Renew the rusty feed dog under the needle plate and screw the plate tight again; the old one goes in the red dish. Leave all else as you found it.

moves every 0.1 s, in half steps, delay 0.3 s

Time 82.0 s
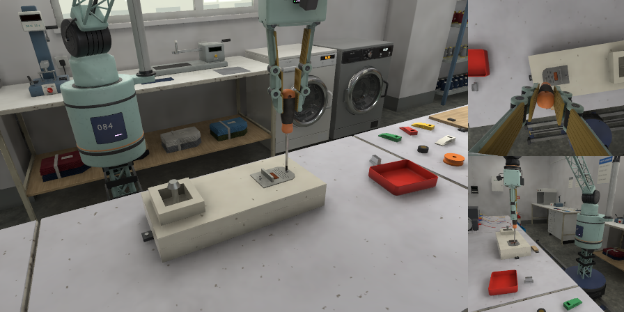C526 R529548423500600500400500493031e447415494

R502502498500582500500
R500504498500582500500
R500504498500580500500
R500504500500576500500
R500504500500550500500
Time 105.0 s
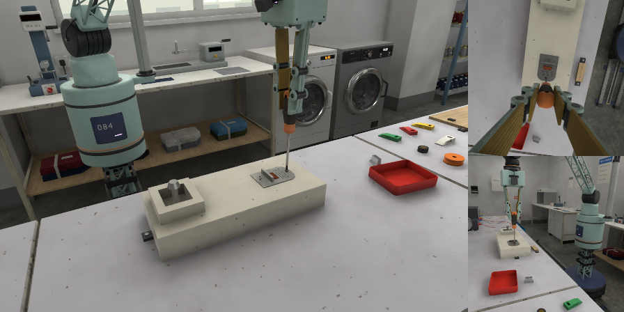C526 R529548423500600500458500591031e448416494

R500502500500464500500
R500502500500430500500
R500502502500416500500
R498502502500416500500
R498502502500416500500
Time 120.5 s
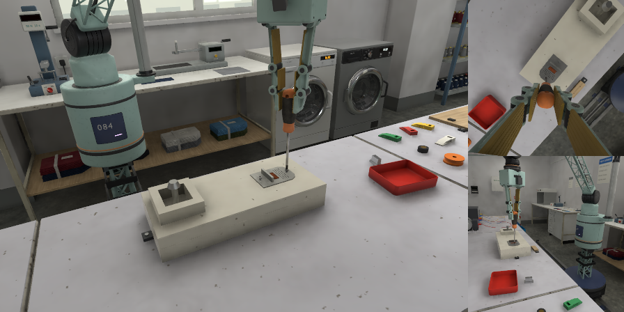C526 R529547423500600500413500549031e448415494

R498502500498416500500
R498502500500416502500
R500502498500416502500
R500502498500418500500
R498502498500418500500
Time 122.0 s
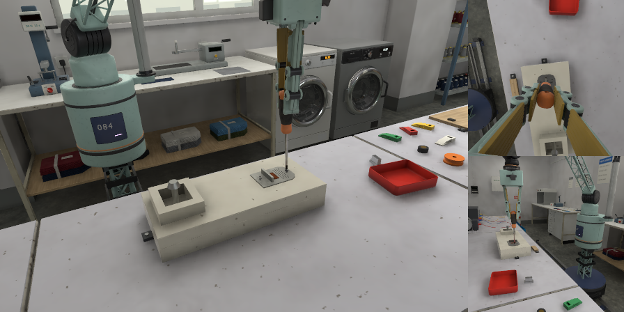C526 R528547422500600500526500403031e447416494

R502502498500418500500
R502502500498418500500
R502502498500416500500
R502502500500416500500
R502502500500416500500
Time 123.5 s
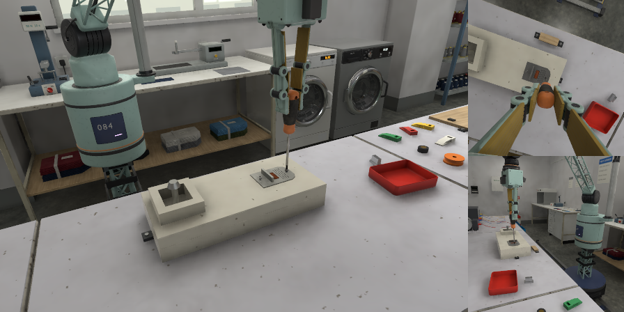C526 R529547422500600500580500560031e448416494

R500492498500566500500
R500496498500582500500
R498496500500582500500
R498496500500582500500
R498496500500582500500
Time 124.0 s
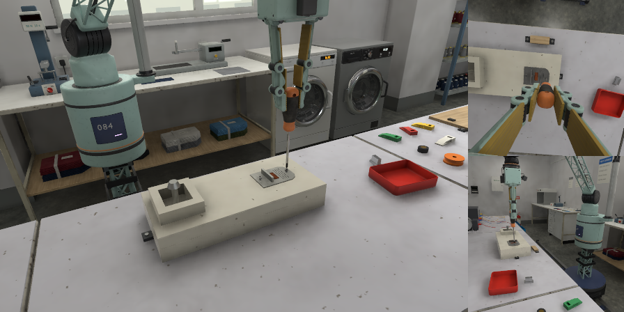C526 R529546422500600500595500530031e447415494

R498496500500582500500
R498494502500580500500
R498492500500572500500
R498486498500544502500
R494480491500520502500
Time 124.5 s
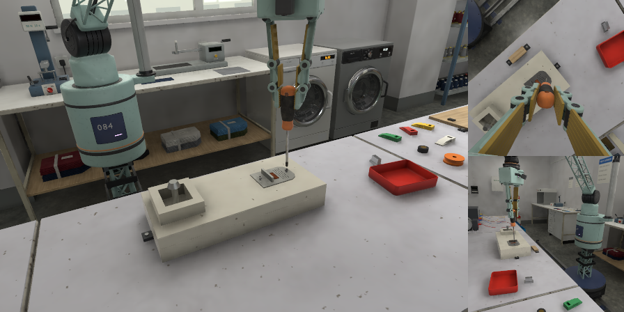C526 R528545422500600500590500456031e447415494

R484478477500516500500
R472480465500526500500
R465482455498534500500
R467486458494536501500
R471488470485534503500
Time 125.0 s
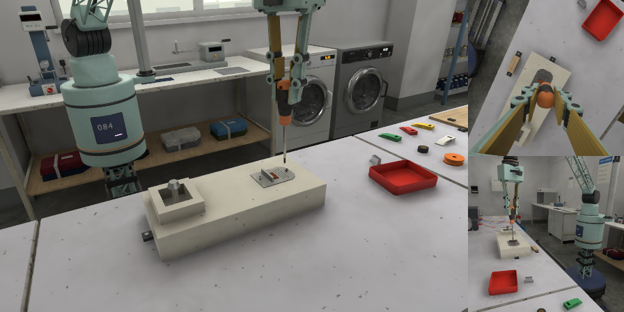C526 R526540419500600500569500428031e445414494

R475494481479530506500
R479500494472526507500
R480504500468524507500
R477508504465522504500
R471510501465520500500
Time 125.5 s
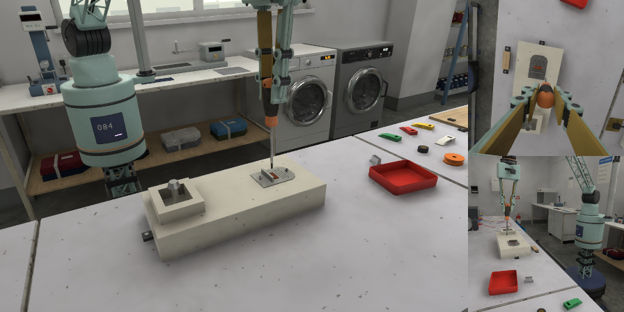C526 R518538410497599490544492411031e441411493

R466514498468518496500
R459514493471518493500
R455514488474518487500
R452512483476516484500
R445512478481516478500
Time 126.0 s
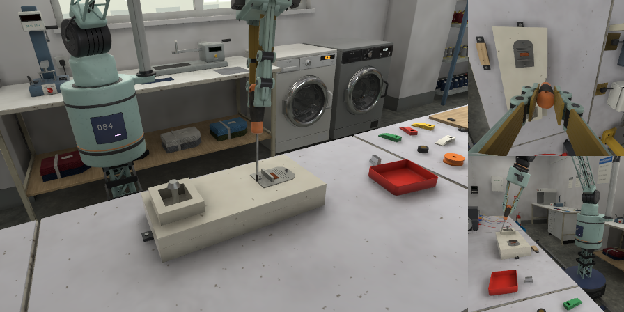C526 R510541410493592462526465410031e439401505

R440512471486518475500
R435510464491518472500
R436508460495518471500
R435506454500518467500
R435506452502520468500
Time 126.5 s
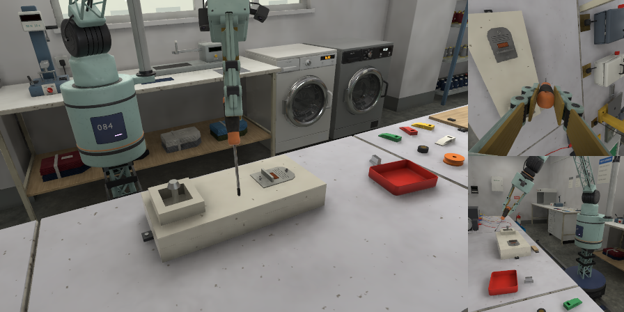C526 R496544404503584446502446416031e430394508

R436504450506520468500
R438502448508520469500
R438502446510520467500
R441502445512518468500
R441500445511518470500
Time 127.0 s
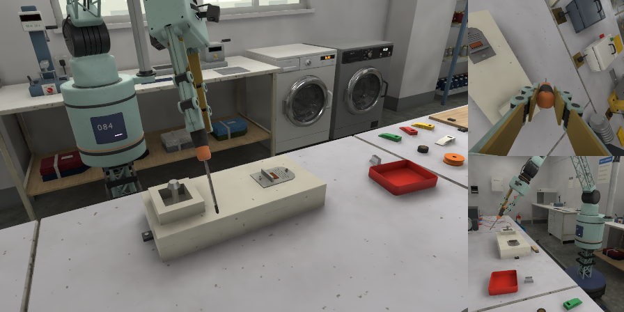C526 R479546391518582445472451418031e416390501

R441500441513518470500
R444502439513518470500
R441508443515518470500
R442514435515518470500
R442538437515516472500
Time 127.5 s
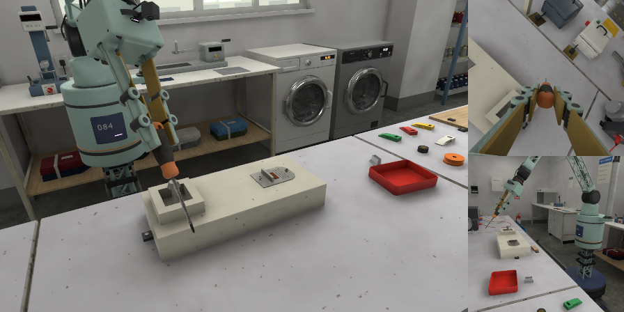C526 R463547377533580450446473420031e401391490

R449562442512512478500
R460578450507508485500
R472584463
R482578476500504500500
R492556488
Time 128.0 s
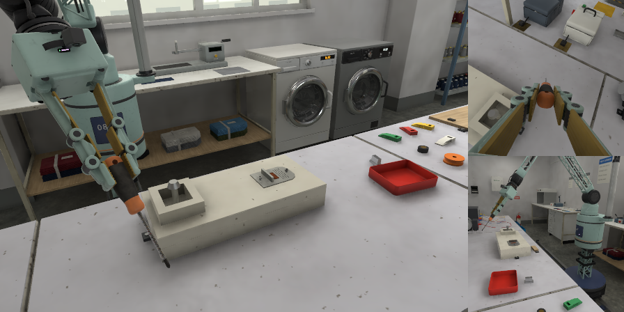C526 R448557362546577456432498426031e388399473

R497534495
R498514500
R500504502500500500500
hold
hold
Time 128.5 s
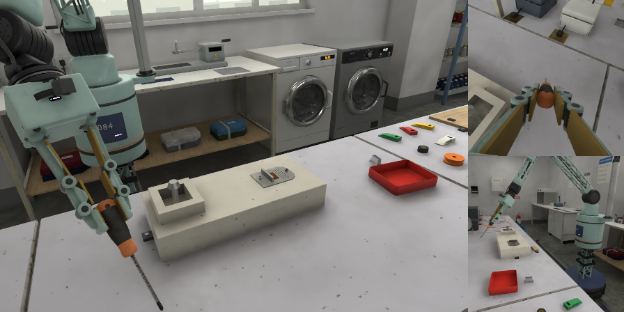C526 R445572357546577456431500428031e387411460

R498510502
R495520503
R485532514
R475542524
R471550527
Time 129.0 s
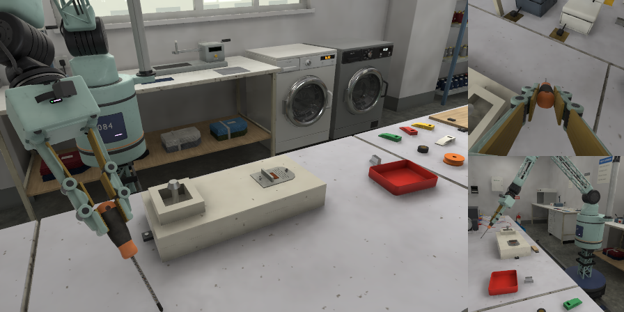C526 R445574357546577456431500428031e387412460

R473558526
R477562524
R480564521
R485564518
R487560514
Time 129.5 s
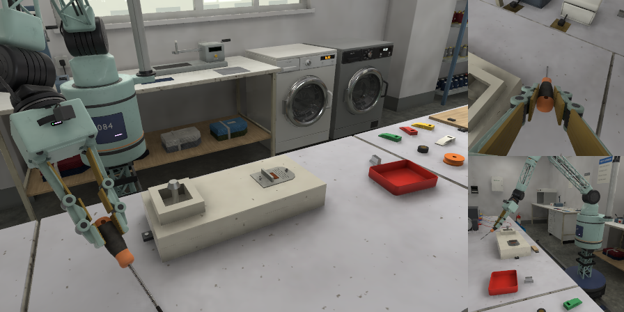C526 R438586363547576455431500428032e385417455

R493546507502500502500
R495530503502500502518
R498512502
R500504500
hold
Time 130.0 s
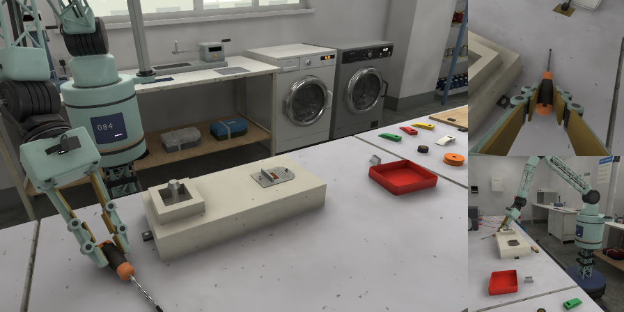C526 R435601366547576455431500427032e385426447

hold
hold
hold
hold
R497488504
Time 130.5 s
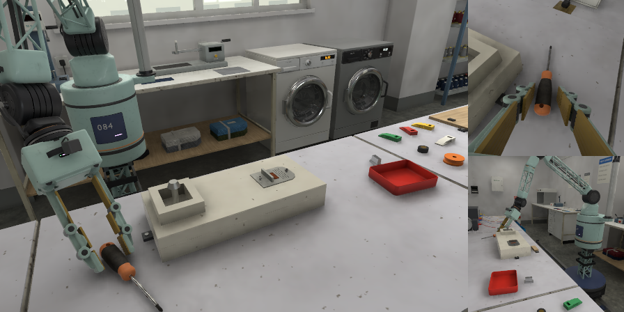C526 R435602366546577456431500428050e386427446

R493474507498502500468
R488450512
R487434518498504500500
R499422526502508500500
R516422533506514501500
R535432535512524500500
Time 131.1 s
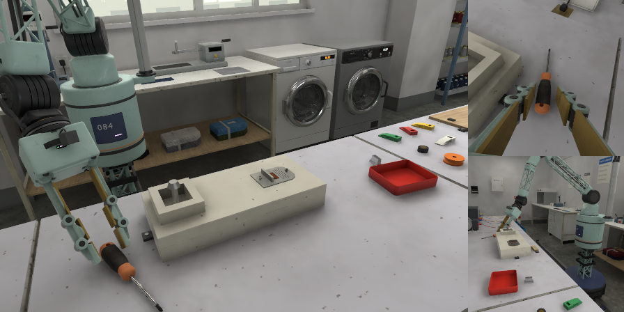C526 R434596368546576454430499428040e384423450

R544442536516532499500
R549452533516534499500
R549458531517534497500
R551464531517534497500
R553468532519536495500
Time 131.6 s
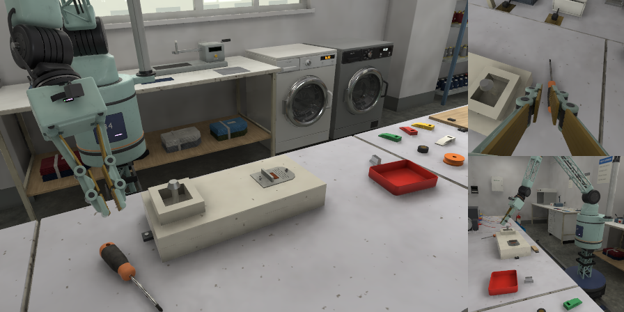C526 R439577376539579452419504442018e389405467

R555472532517534495500
R554474530517534495500
R556480530515534495500
R557482532515536495500
R557486532513536496500
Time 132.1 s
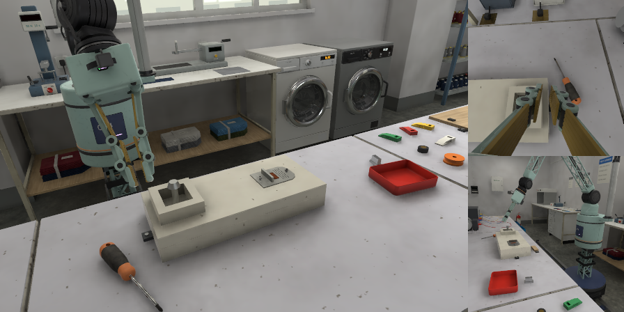C526 R452567384527585454405515472018e401397481

R557488532513536496500
R556490530513536494500
R558494529513536494500
R558500531513534494500
R556500530515534495500
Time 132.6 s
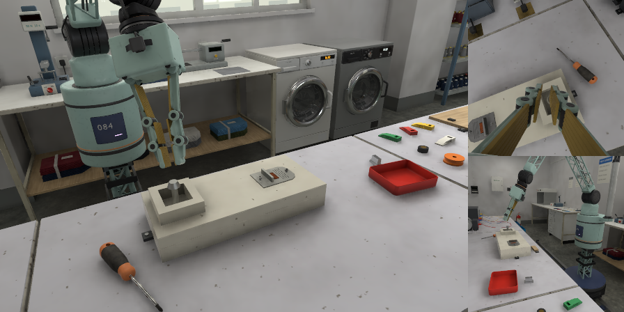C526 R467563392516590459402521507018e412396489

R554502528515534495500
R554506526515534495500
R552510526515534495500
R550510525517534495500
R550514525517534495500
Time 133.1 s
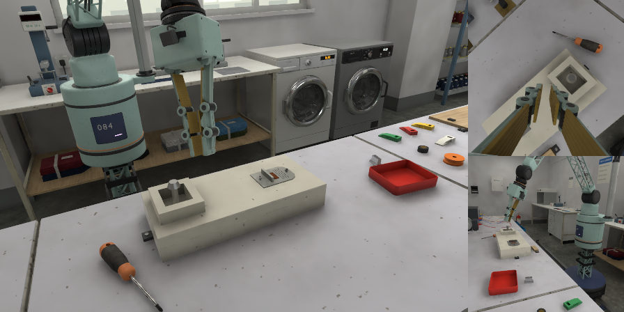C526 R482562400508594467412522541018e422399493

R550518525517534495500
R548520525517532495500
R547526523519532495500
R547532523521532496500
R549540523521530498500
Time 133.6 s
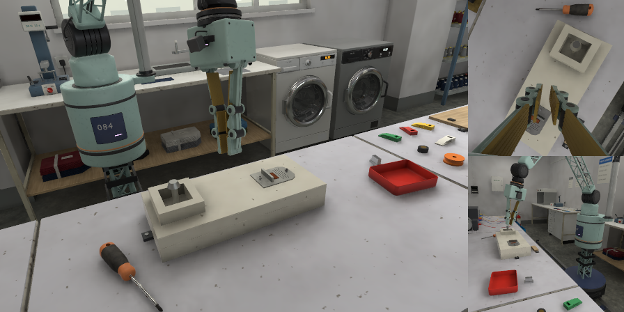C526 R496565407502598479431516570018e433406491

R543552520516524499500
R534558516513516498500
R517550507508508499500
R506534501
R500518500
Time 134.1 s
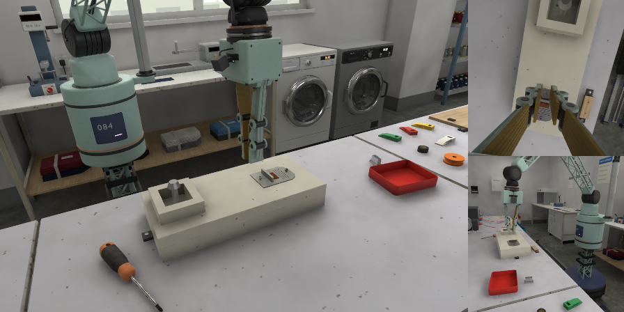C526 R508574413500600496454503589018e443419484

hold
hold
hold
R500510500
R500520502
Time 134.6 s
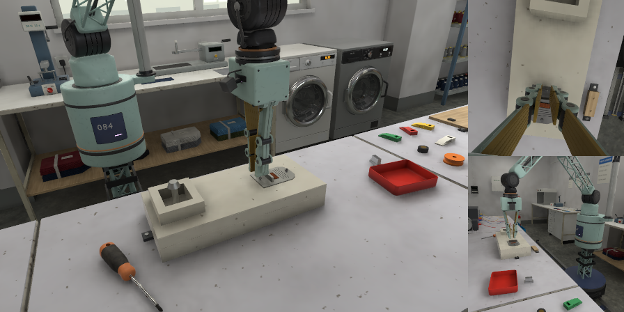C526 R511583414499600500457500590018e446426481

R500526502
R500520500
hold
R500504500
R500500500500500500482
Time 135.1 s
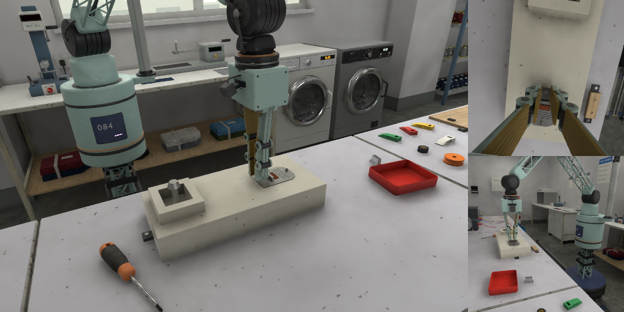C526 R511586414500600500457500590018e447427480

hold
hold
hold
hold
hold
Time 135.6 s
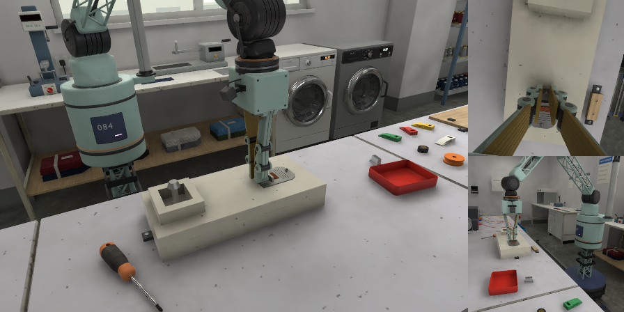C526 R511587414500600500457500590008e447428480

R500492500
R500480502
R496468513500500498500
R491464529498500498500
R480474553
R474488577
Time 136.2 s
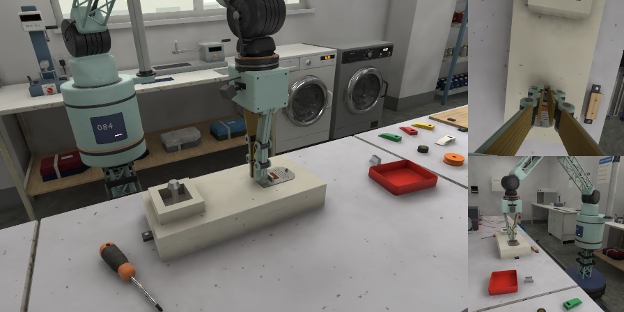C526 R511586414500600500457500590008e447427481

R470506590
R469518592502500500500
R470534588
R471542582504500503500
R479550561505500505500
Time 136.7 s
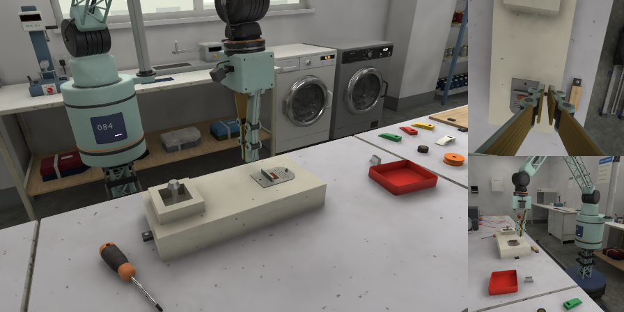C526 R505581430502600497457503590008e443414491

R487550540
R495542517506500503500
R497528508
R500514500
hold
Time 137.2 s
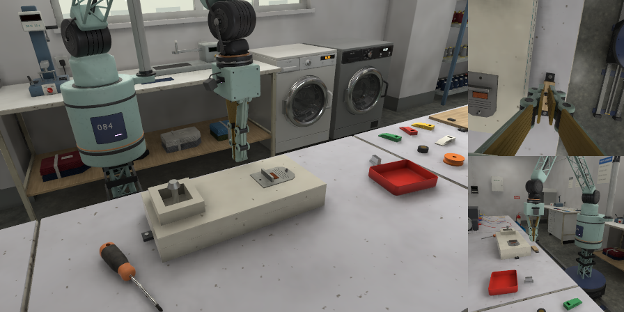C526 R499592448501600498457502590008e446413496

hold
hold
R500508500
R500514500
R502518498
R502514500
